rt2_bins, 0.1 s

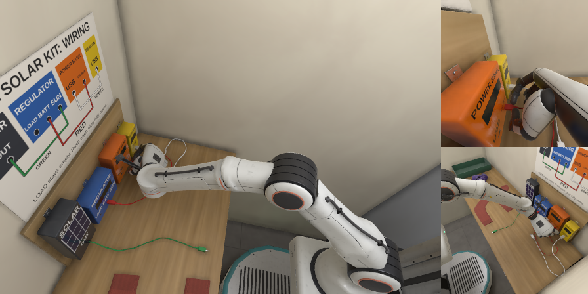R 841 -283 81, 62 -13 -77, -18 -98 2, 0, tips 18 46 154, 32 71 157, 10 64 89, -15 61 80, -31 59 72. Camera 530 238 892, -2 -66 -75, -97 -15 16

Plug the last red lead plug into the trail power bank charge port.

0 127 128 127 128 128 128 255 127 127 128 127 129 129 128 128 128 128 128 128 128 128 128
